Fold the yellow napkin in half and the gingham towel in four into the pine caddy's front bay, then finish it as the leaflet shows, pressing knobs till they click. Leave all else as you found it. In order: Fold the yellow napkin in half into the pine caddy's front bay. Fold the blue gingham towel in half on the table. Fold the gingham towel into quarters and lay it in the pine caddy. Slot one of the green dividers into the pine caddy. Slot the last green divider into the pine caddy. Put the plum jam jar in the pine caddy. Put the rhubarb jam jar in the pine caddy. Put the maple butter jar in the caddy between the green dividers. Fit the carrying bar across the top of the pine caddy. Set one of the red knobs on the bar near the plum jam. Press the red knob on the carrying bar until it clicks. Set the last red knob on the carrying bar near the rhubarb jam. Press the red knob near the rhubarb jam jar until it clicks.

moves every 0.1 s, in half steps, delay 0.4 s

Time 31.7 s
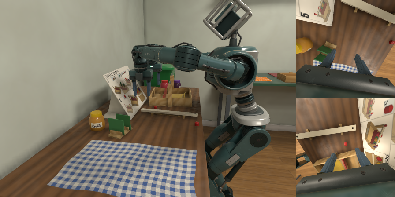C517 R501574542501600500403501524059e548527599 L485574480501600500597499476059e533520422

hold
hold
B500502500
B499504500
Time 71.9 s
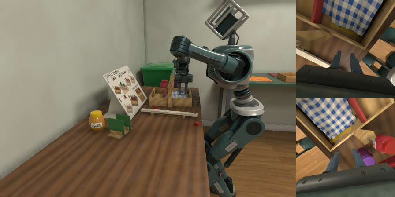C517 R563576642500600499424500565040e624531685 L550588546500600501599500511028e538510475

R475450594500556500500 L423494417498472501500
R475452590500554500500 L420496420498472501500e537514448
R480462573502544499500e486484497 L419496423498472501500e530512459
R488478538502524499500 L416494426500470500500e523512470
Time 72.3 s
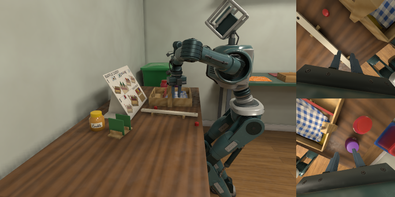C517 R557565663500600500459500591040e626530685 L536587527500600500595500533028e546514454

R495494510 L413496429500470500500e513510483
L411496430498472501500
R500502500 L410496433498472501500
R500502500 L407496436498470501500
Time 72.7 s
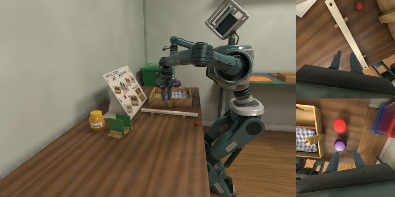C517 R554558677500600499488501599040e624527685 L519586510501600500586499552028e553517445

L406496440499470503500
L405494443499472503500
L403496444498472501500e471500536
L401496444500472500500e462502548
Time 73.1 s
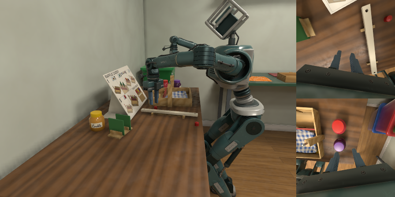C517 R554558677500600500488500599040e624527685 L497585495501600499571500571028e553519444

L403496450501472502500e457506556
L412496455499474503500
L425496463499478503500
L456498480
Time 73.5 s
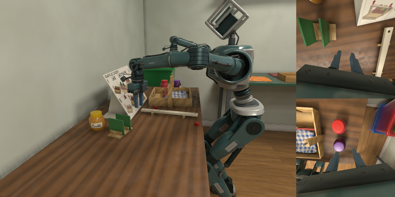C517 R553558677500600500488500599040e624528685 L479584484501600500557500582028e546520452

L484500497
L497500503498500501500
L499502503
hold
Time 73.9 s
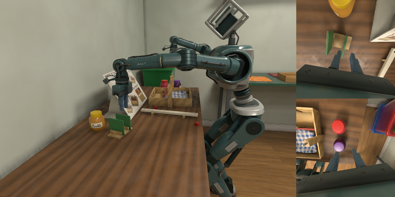C517 R553558677500600500488500599040e624527685 L465583476501600500544500590028e538523463

hold
L500506500
L498538501500502500500
L496572499
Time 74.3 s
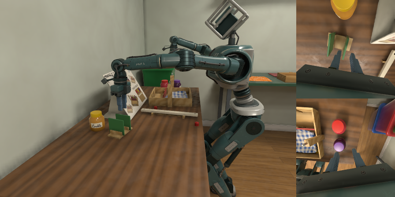C517 R553558677500600500488500599040e624527685 L464584476501600499544501590028e538523464

L497582499500502500500
L498570501500500500472
L500542500
L500516500
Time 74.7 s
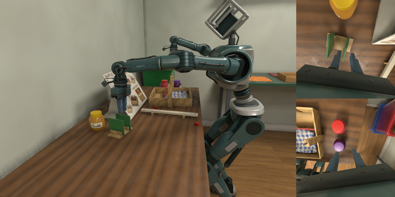C517 R553558677500600500488500599040e624527685 L464591476501600499544501590028e537527464

L500502500
hold
hold
hold
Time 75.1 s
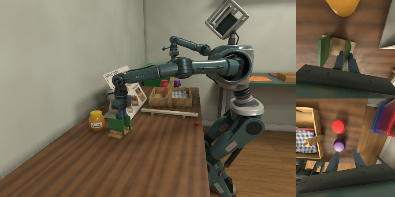C517 R553558677500600500488500599040e624527685 L464601476501600499544501590006e537532465

hold
L501462502e506474498
L504426511
L516418539501498502500
L531438569501496502500
L539458590501494502500e514460491
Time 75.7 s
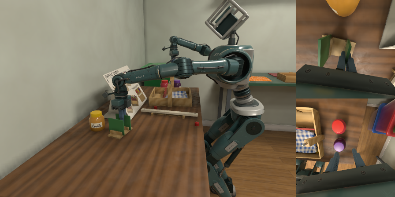C517 R553558677500600500488500599040e624527685 L464599476501600499545501590005e537530464

L542472598501492502500e507466502
L543480601501492502500e503472509
L543482601503492501500e499476515
L545486601503492501500e495480521
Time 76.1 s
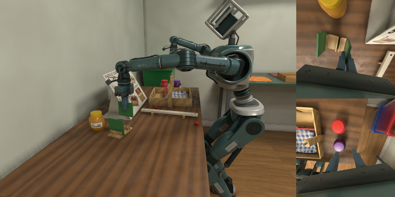C517 R553558677500600500488500599040e624527685 L469585489499600499542501591005e540521462

L543488601501492502500e495480527
L543490601501492502500e491482535
L544490603503492501500e490482542
L545494601503492501500e489482546
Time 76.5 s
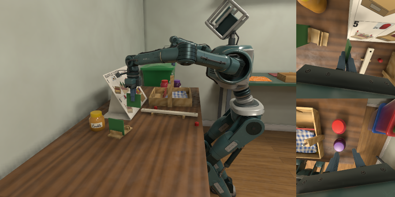C517 R553558677500600500488500599040e624527685 L479581510497600499537502593005e540515465

L545498601501492502500e489484553
L543498601501494504500e489486557
L543500601501494504500e489488564
L545502601503492501500e490490567
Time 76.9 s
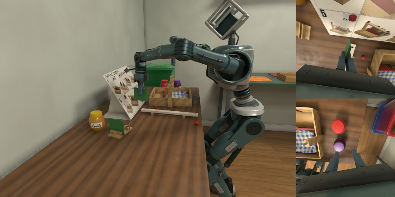C517 R553558677500600500488500599040e624528685 L489579534495600500530502595005e537511473

L546506603503492501500e492494573
L543508601501492502500e496496578
L543510601501492504500e500500581
L544510603503492503500e503502584
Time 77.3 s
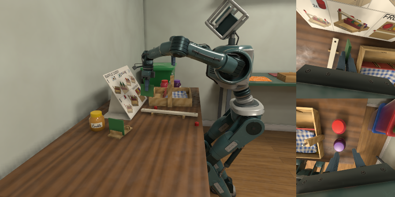C517 R553558677500600500488500599040e624527685 L499579555493600500525501597005e535509487

L544510599503494501500e507506583
L540512594501494502500e510510581
L536512583501494502500e514510574
L522506549
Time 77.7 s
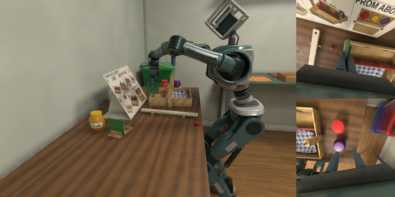C517 R553558677500600500488500599040e624528685 L508581577491600501519501598005e535508504

L508502516
hold
hold
hold
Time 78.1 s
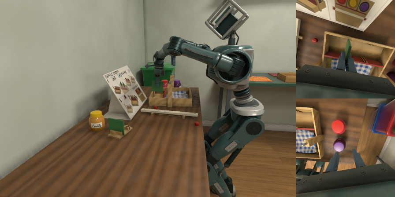C517 R554558677500600500488500599040e624528685 L515583591490600500516501599005e537510519

hold
L498510501501500504500
L499520503
L501522502
L500516500501500502500
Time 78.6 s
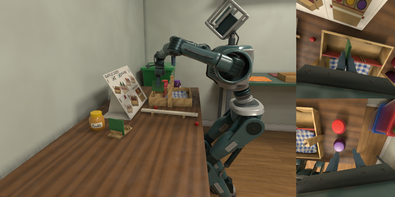C517 R553558677500600500488500599040e624528685 L514583590491600501516501599005e537510519

L504510499
L506508498
L504510499499500496500
L500516500500500494500
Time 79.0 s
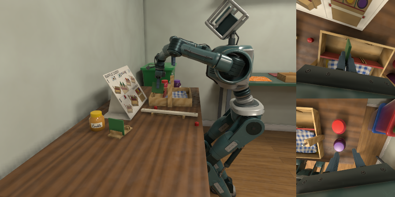C517 R553558677500600500488500599040e624528685 L514587591488599501516501599005e537512519

L496520501498500490500
L494524502497500486500
L494530502498500488500
L496536501499500492500
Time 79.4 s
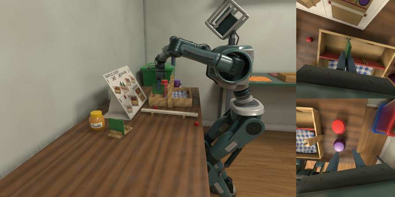C517 R553558677500600500488500599040e624528685 L515590590490600501516500599005e536513519

L497540499
L497542499e498518507
L498528501
hold
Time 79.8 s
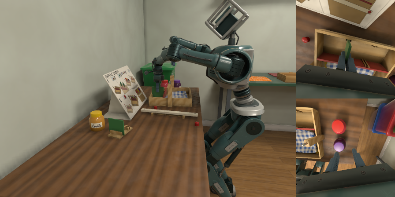C517 R553558677500600500488500599040e624528685 L514596591499600500516501599005e535520521

hold
L500502500501500502515
hold
hold
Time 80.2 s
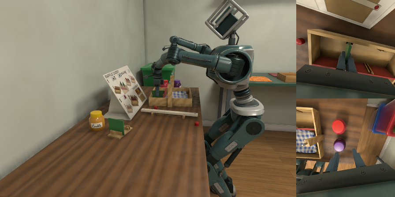C517 R554558677500600500488500599040e624527685 L514601591499600500516501599005e535522522

hold
L500492500
L500460500
L498424494
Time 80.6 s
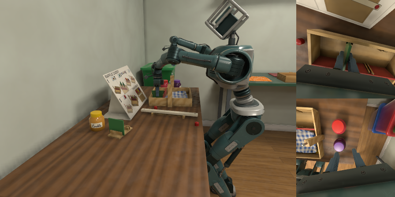C517 R553558677500600500488500599040e624528685 L514601591499600500516500599020e535522522

L486416467501502502500
L472432436501504504508e497452433
L462460412504506505500e494462413
L458480400504508505500
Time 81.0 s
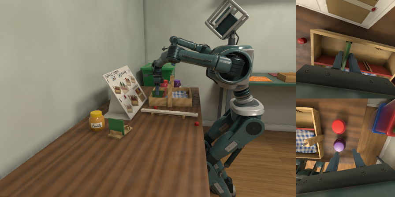C517 R553558677500600500488500599040e624527685 L513591590498600500516500599020e535518520

L456492395502508506500
L456496395500506506500
L456500397502506506500e506498411
L454502396503506508500e512498410
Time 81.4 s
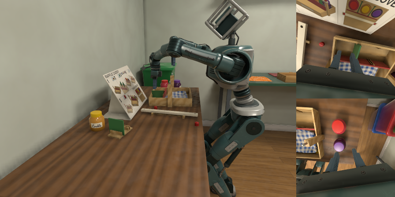C517 R553558677500600500488500599040e624528685 L506584574495600502520499598028e534511503

L453500394503508508500e516502415
L456500395502508506500
L456498395500506506500
L456500395500506506500
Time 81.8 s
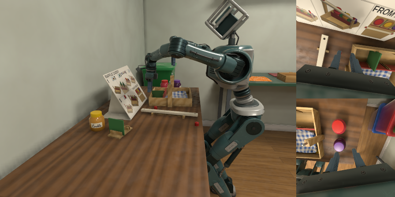C517 R553558677500600500488500599040e624527685 L496583549490599505526498597028e535511484

L456500395501506508500e527510433
L456500395503508508500
L454498396503508508500
L454500396501506508500
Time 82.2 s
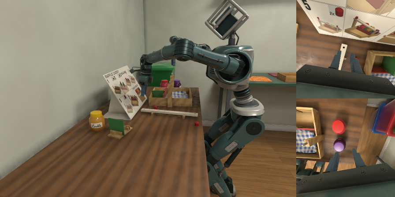C517 R553558677500600500488500599040e624528685 L487583529486599507530498595028e539513467

L454500396501506508500e522516460
L454498396500506506500e522512467
L456498397500506506500e518516472
L456500395501506508500e515518476
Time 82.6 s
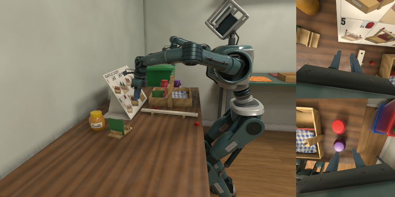C517 R553558677500600500488500599040e624528685 L476583505480598510536498593028e545517454

L456498395501506508500
L454498396501508508500
L458500400501508508500
L462500414500506506500
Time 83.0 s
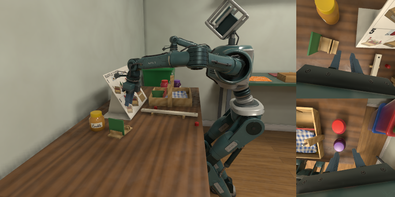C517 R553558677500600500488500599040e624528685 L468583485477597512540499592028e549521448

L479498448
L491498482
hold
hold
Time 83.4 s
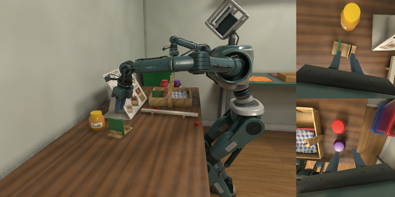C517 R553558677500600500488500599040e624528685 L459582465473595514544499590028e549525447

L491540505
L486578507e483526517
L487592505e485532516
L494574500501498502472e490530508
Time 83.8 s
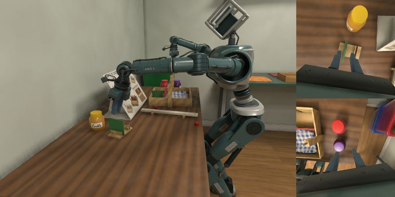C517 R553558677500600500488500599040e624528685 L458583462472595514545500589028e548526448

L500544500e496520501
L502518499e499510498
Le499500498
hold
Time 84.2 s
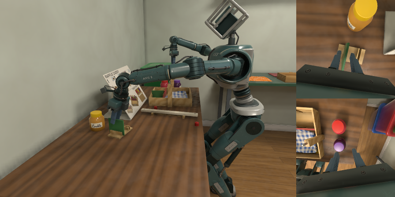C517 R553558677500600500488500599040e624527685 L456598463472595514544500590027e545532450

hold
hold
hold
hold
